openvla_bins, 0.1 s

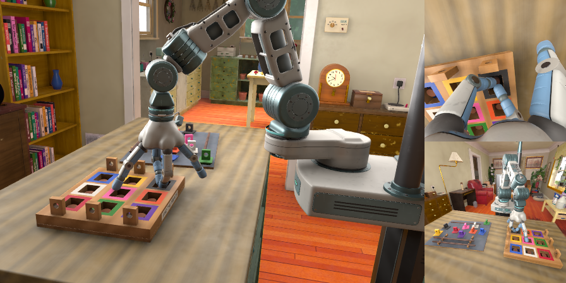R -126 99 882, -4 96 29, 41 28 -87, 0, tips 0 -10 157, 110 0 149, 0 9 157, -110 0 149. Base. Camera 396, 4 -96 -29

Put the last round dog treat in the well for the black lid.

128 128 128 128 128 128 5 128 127 128 131 128 125 128 130 128 127 128 127 128 128 128
